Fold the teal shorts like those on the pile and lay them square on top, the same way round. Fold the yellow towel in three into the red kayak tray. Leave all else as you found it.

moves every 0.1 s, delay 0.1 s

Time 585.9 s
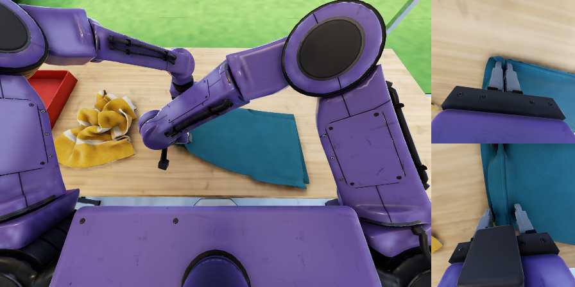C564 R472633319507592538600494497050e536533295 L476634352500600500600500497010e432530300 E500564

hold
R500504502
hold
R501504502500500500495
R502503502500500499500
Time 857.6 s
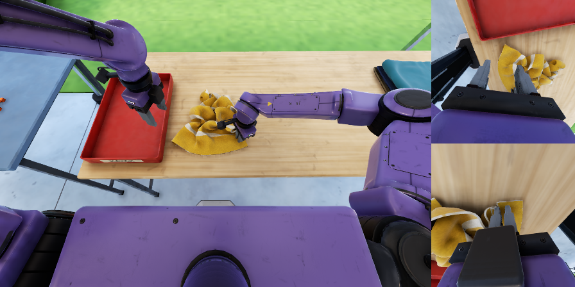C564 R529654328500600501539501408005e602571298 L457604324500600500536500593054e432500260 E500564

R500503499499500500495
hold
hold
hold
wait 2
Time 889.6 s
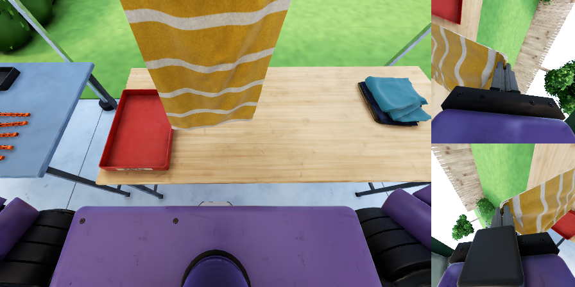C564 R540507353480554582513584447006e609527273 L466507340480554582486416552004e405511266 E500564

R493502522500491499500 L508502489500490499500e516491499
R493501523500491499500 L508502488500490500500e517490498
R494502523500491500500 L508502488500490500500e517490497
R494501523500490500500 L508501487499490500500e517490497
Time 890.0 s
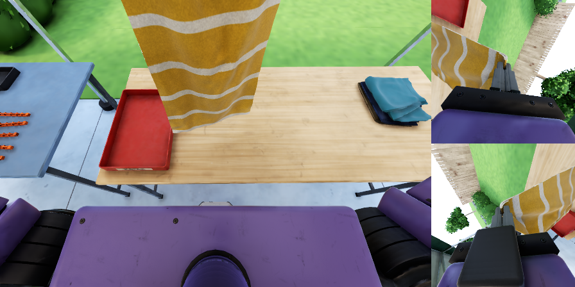C564 R538507359473555579519583448006e607528276 L468507336473554579481416551004e409509265 E500564

R494502522500490500500 L508501488499490499500e518491496
R494502522500490500500 L509501488499491499500e518491496
R493502522500491500500 L508502488500491499500e518492494
R493501522500491500500 L508501488500491500500e519491492
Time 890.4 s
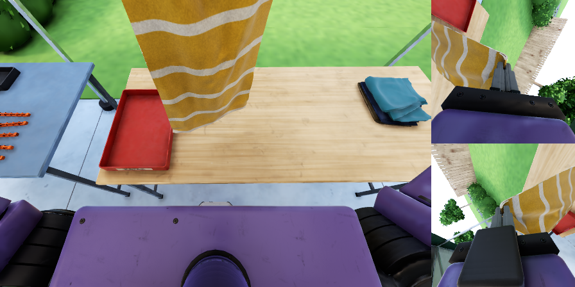C564 R536508366465556575524583450006e605529280 L471508333465556576476417550004e415506264 E500564

R494501521500491500500 L508502488500490500500
R494501520500490500500 L507501489500490500500
R495501519500490500500 L507501489500490499500
R495501518500490500500 L506501490500490499500
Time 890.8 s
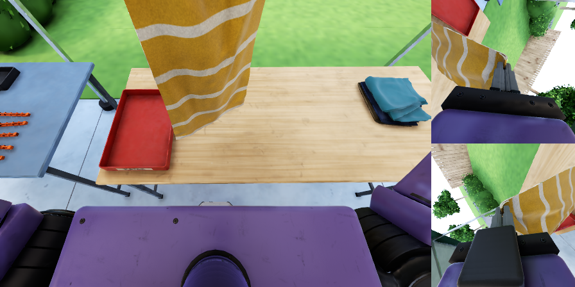C564 R535508373458556571529583452006e601530284 L473508329458556571471417547004e421503261 E500564

R495501516500491500500 L506501490499490499500
R494501514499491500500 L505501491499491499500
R495501513500491500500 L504500492499491500500
R496501510500491500500 L503500493500491500500e517496494
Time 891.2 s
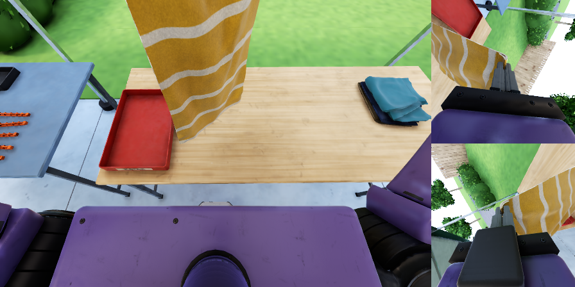C564 R533509378450557565535582455006e596531289 L475509326450557566465418545004e428499256 E500564

R497501509500491500500 L503500494500490500500e517497497
R497500506500491500500 L502501495500490499500e515498500
R497500504499491500500 L501501496500491499500e514498500
R498500501500493500500 L500500497500493499500e510499500
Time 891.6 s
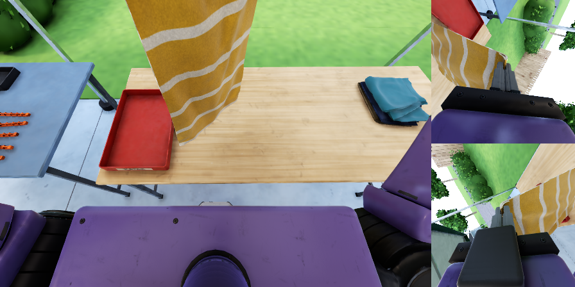C564 R532509381444557561539582458006e594532291 L476509324445557561461418542004e432499255 E500564

L499500498500496500500
hold
hold
R500499500
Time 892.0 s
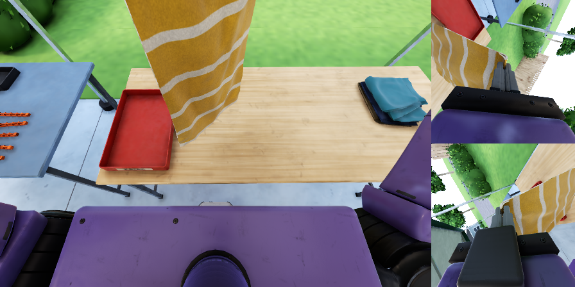C564 R532509381442557558541582460006e592532291 L475509324442557558459418540004e435499255 E500564

hold
hold
hold
hold
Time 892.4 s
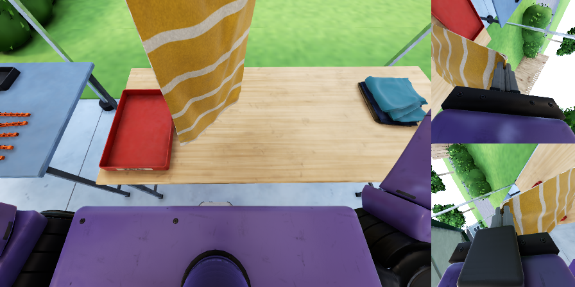C564 R532509381442557558541582460006e592532291 L475509324442557558459418540004e435499255 E500564

B502500505
B507500515
B512500528
R497501503 B517501541
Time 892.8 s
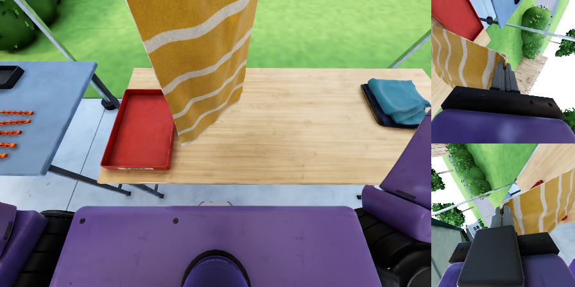C564 R532509381441557558540582460006e592532291 L475509324442557558460418540004e434499256 E500564

R496502504 L497501504 B522501552
B527501561
L497500501 B530502568
R498500501 B533502577
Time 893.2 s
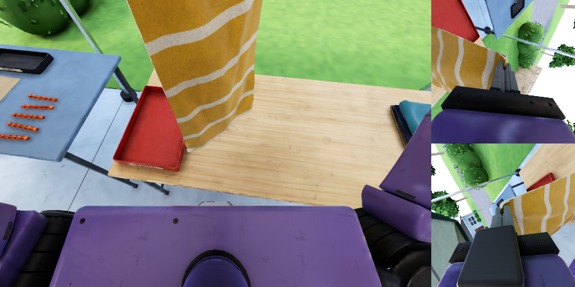C564 R531509381442557558541582460006e594532288 L475509324442557558459418540004e435499255 E500564

R497500500 B535503581
L497500500 B536503583
B537503584
B536503581
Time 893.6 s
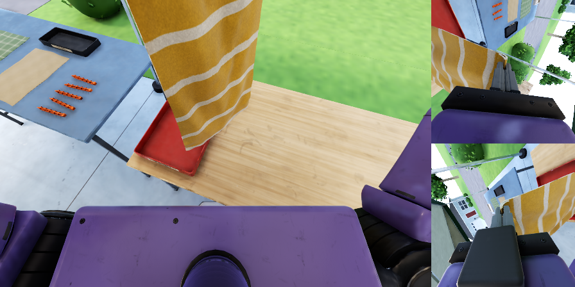C564 R531509381441557558540582460006e594532287 L475509324442557558460418540004e435499255 E500564

B535503579
R500499498500499500500 B533502575
B530502567
B526502559
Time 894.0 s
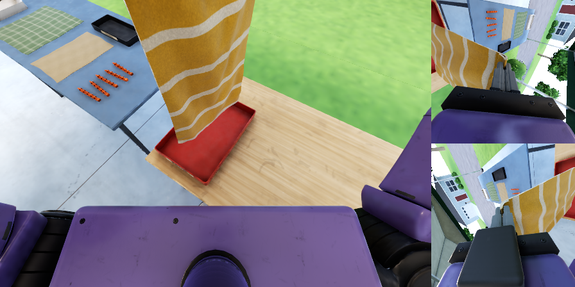C564 R531510381441557557541582460006e593532288 L475509324442557558459418540004e435499255 E500564

R501499498500500500500 L501499498 B521501550
B517501538
R502498497 L502499497 B512501527
R503498496 B506501515
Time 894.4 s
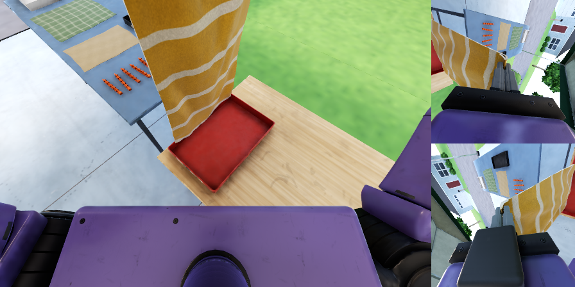C564 R531510381441557557541582460006e592532291 L475509324442557558459418540004e435499255 E500564

R504498497 L503499498
hold
hold
hold
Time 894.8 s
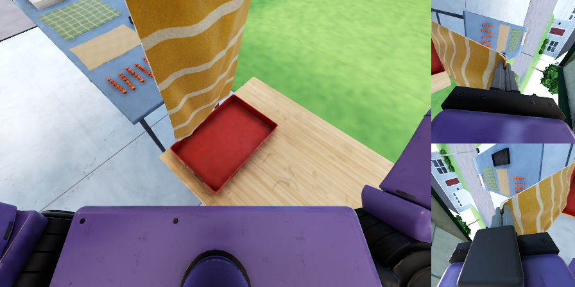C564 R532509381441557557541582460006e592532292 L476509324442557558459418540004e435499256 E500564

hold
hold
hold
hold
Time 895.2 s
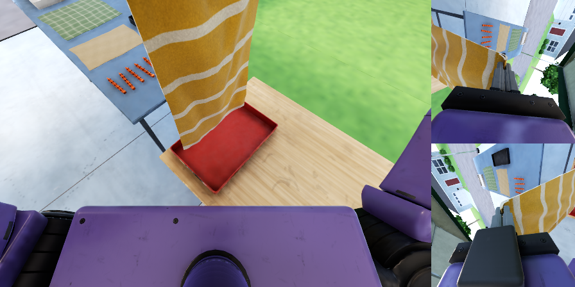C564 R532509381441557557541582460006e592532291 L476509324442557558459418540004e435499255 E500564

hold
hold
hold
hold
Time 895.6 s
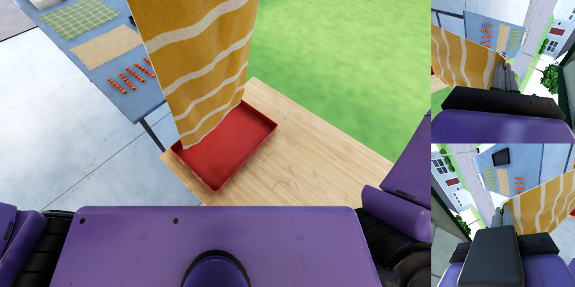C564 R532509381441557557541582460006e592532292 L476509324442557558459418540004e435499256 E500564

hold
hold
hold
hold
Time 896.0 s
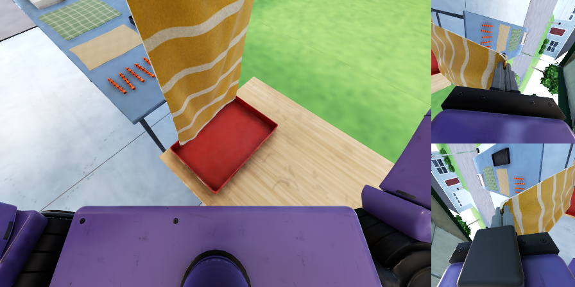C564 R532509381441557557541582460006e592532292 L476509324442557558459418540004e435499255 E500564

hold
hold
hold
hold
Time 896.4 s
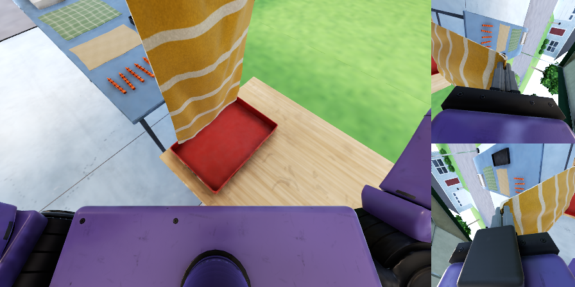C564 R532509381441557557541582460006e592532292 L476509324442557558459418540004e435499255 E500564

hold
hold
hold
hold
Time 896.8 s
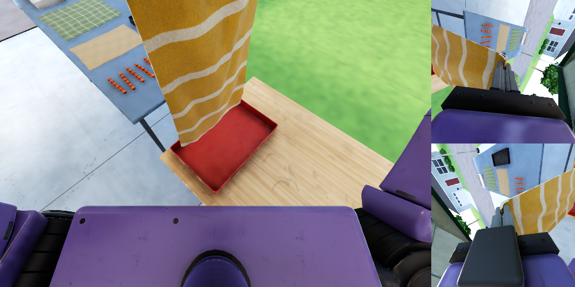C564 R532509381441557557541582460006e592532292 L476509324442557558459418540004e435499255 E500564

hold
hold
hold
hold
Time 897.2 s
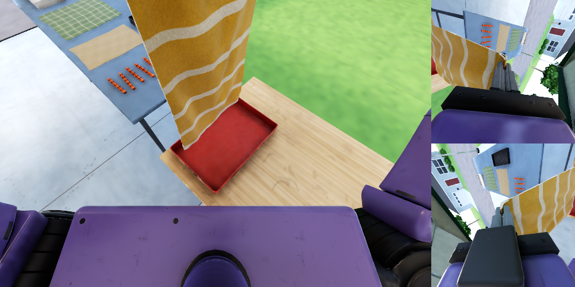C564 R532509381441557557541582460006e592532292 L476509324442557558459418540004e435499255 E500564

hold
hold
hold
hold
